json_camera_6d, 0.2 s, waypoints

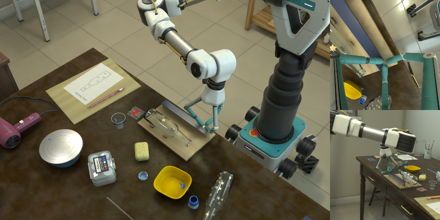R 142 75 1368, -12 77 63, 96 25 -13, 10, tips 0 -12 167, 10 5 168, -10 6 168. Camera 1087, -3 -67 -74
{"arm": {"position": [0.142, 0.075, 1.368], "rotation": [0.255, -0.588, 0.767, 0.960, 0.252, -0.126], "gripper": 0.010, "thumb": [0.000, -0.012, 0.167], "index": [0.010, 0.005, 0.168], "middle": [-0.010, 0.006, 0.168]}}

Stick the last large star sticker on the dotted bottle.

{"arm": {"position": [0.142, 0.076, 1.369], "rotation": [0.255, -0.589, 0.767, 0.960, 0.250, -0.128], "gripper": 0.004, "thumb": [0.000, -0.008, 0.168], "index": [0.007, 0.004, 0.168], "middle": [-0.007, 0.004, 0.167]}}
